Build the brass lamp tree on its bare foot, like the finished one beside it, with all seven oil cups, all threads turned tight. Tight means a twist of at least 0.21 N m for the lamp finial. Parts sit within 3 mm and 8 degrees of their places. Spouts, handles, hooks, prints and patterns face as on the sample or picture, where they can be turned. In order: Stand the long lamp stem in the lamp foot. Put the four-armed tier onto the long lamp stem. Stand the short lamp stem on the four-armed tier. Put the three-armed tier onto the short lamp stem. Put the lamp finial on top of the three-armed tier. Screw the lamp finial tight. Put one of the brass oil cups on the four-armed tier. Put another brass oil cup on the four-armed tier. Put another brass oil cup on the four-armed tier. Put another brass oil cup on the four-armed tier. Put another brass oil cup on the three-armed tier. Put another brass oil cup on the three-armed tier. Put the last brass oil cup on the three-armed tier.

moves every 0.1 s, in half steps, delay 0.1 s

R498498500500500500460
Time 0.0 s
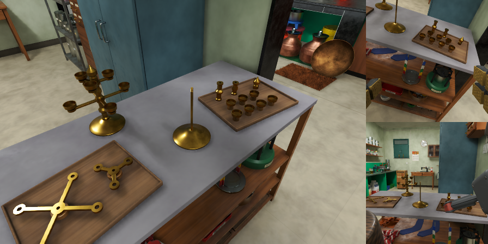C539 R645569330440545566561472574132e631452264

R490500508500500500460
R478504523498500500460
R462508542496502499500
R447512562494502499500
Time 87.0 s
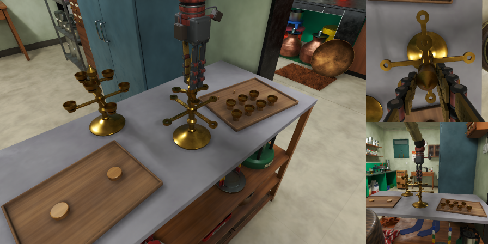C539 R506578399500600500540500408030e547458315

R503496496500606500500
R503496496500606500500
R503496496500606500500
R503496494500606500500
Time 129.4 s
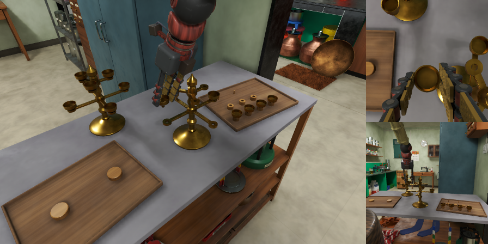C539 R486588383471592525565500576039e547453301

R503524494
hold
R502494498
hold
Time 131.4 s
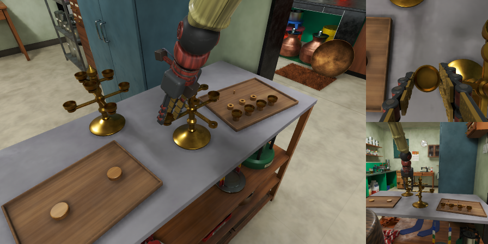C539 R487598383471592525565500576039e545457304

hold
R502498498500500500510
hold
hold
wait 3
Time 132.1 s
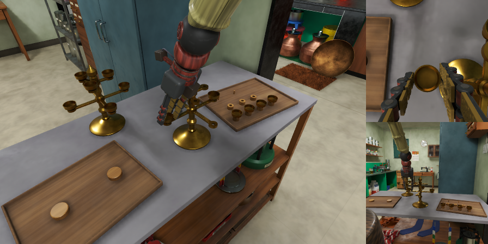C539 R487598383471592525565500576047e545457304

hold
hold
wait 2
R503480496
R507458493
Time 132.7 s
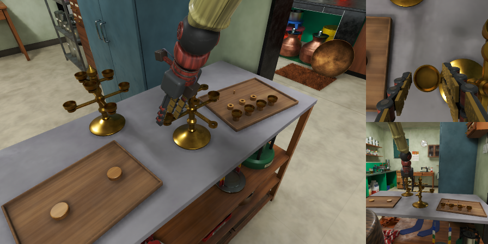C539 R487598383471592525565500576049e545457304

R518432487
R532418477502502500500
R546412471504504503500
R560418470503506505500
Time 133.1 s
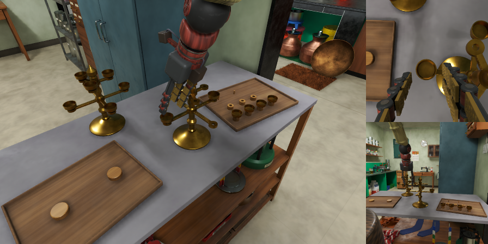C539 R493582378470591527566499575049e553446293

R575432487503506505500
R590452509505508505500
R596476533505508505500
R597492547504506503500
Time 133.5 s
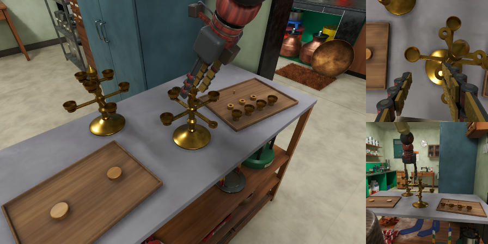C539 R511571379468589533570499572049e565441284

R596498553504506503500
R597498551506508503500
R597500549506508503500
R595504549506508503500
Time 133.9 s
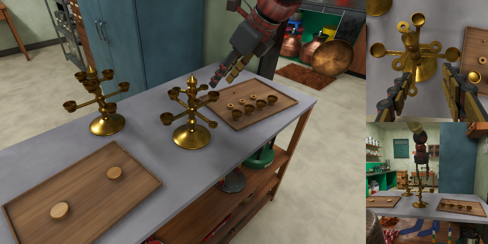C539 R531571391467587537573499568049e572443288

R592512553506506503500
R590518554508506503500
R588524556508508503500
R584530553506508503500
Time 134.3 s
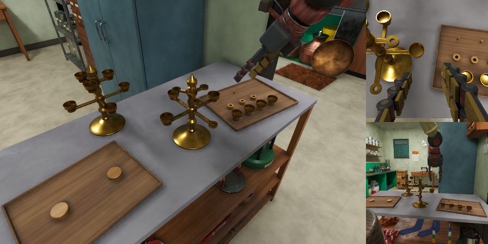C539 R551575404465584542576499565049e579449295

R580538552506508503500
R576544554508508503500
R572550555508508503500
R568554554508508503500
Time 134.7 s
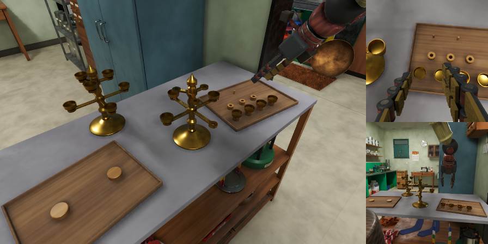C539 R568585416465581546579500561049e586459306

R564558554506508503500
R564560554506508503500
R564560554508508503500
R564560554508508503500
